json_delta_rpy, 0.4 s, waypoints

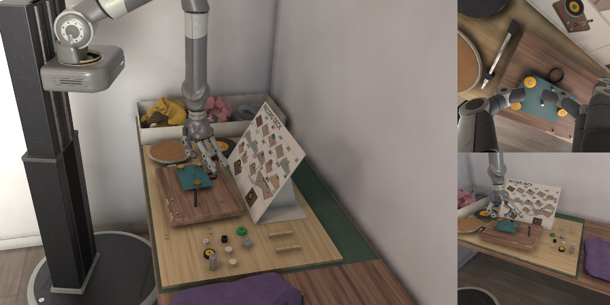R 446 23 110, 4 -4 -100, 73 -68 5, 27, tips 0 -26 157, 30 120 161, 0 24 160, -30 124 158. Base. Camera 602 -1379 959, -3 87 -50, 100 5 3

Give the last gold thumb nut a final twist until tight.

{"arm": {"position": {"x": 3.2, "y": -53.4, "z": 21.2}, "rotation": {"roll": -0.5, "pitch": -0.4, "yaw": -36.6}, "thumb": {"thumb_x": 0.0, "thumb_y": -0.2, "thumb_z": 0.1}, "index": {"index_x": 0.0, "index_y": 5.4, "index_z": -4.3}, "middle": {"middle_x": 0.0, "middle_y": -0.1, "middle_z": 0.1}, "ring": {"ring_x": 0.0, "ring_y": 0.9, "ring_z": -0.9}}, "base": {"forward": 0.1, "left": 0.0, "turn_left": 0.0}}
